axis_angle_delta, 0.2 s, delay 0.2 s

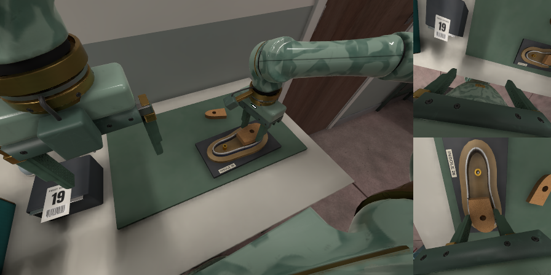R 393 -292 67, 0 0 -100, 99 15 0, 49. L 323 28 242, 0 0 -100, 0 -100 0, 110. Camera 155 -33 454, 55 -27 -79, -44 -90 0

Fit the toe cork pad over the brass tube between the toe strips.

right position: 0.1 0.1 -0.1; rotation: -0.97 -0.19 -0.16 0.1; gripper: 4.1
left position: 0.0 0.0 0.0
